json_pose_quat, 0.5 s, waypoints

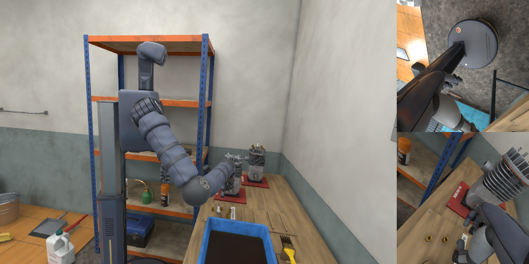R 448 -70 96, 0 0 -100, 37 93 0, 17, tips 17 23 106, 17 67 108, 6 43 74, -10 40 66, -21 39 60. L 199 149 119, 26 -88 -40, 57 -20 80, 96, tips 15 12 123, 21 -106 124, 4 -106 125, -13 -107 122, -28 -104 102. Base. Camera 116 -969 602, 20 96 -18, 98 -19 5
{"right": {"position": [0.448, -0.070, 0.096], "rotation": [0.001, -0.191, -0.982, 0.002], "gripper": 0.017, "thumb": [0.017, 0.023, 0.106], "index": [0.017, 0.067, 0.108], "middle": [0.006, 0.043, 0.074], "ring": [-0.010, 0.040, 0.066], "little": [-0.021, 0.039, 0.060]}, "left": {"position": [0.199, 0.149, 0.119], "rotation": [0.542, 0.772, 0.326, -0.061], "gripper": 0.096, "thumb": [0.015, 0.012, 0.123], "index": [0.021, -0.106, 0.124], "middle": [0.004, -0.106, 0.125], "ring": [-0.013, -0.107, 0.122], "little": [-0.028, -0.104, 0.102]}, "base": [0.000, 0.000, 0.000]}

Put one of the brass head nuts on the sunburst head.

{"right": {"position": [0.446, -0.072, 0.042], "rotation": [0.001, -0.183, -0.983, 0.002], "gripper": 0.013, "thumb": [0.017, 0.027, 0.106], "index": [0.017, 0.066, 0.108], "middle": [0.006, 0.044, 0.074], "ring": [-0.010, 0.040, 0.065], "little": [-0.021, 0.040, 0.060]}, "left": {"position": [0.199, 0.150, 0.119]}}
